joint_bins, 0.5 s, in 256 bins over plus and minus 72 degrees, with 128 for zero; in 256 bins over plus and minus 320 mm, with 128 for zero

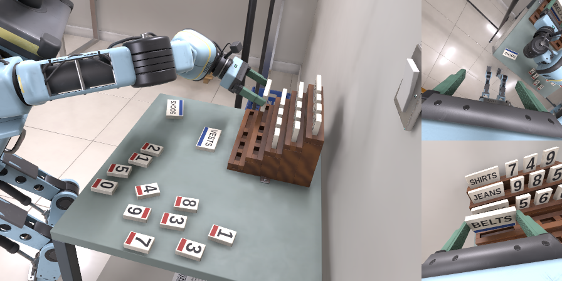R joints 135 6 -114 75 41 -82 -71, 735 -91 122, 83 -40 -39, -45 -89 -4, 99. L joints 167 25 -94 73 -53 115 -125, 474 154 384, 0 0 -100, 0 -100 0, 110. Torso joints 333. Base. Camera 356 -959 594, 22 79 -58, 97 -21 8

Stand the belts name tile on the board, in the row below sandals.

124 125 126 123 126 130 126 206 128 128 128 128 128 128 128 255 128 128 128 128
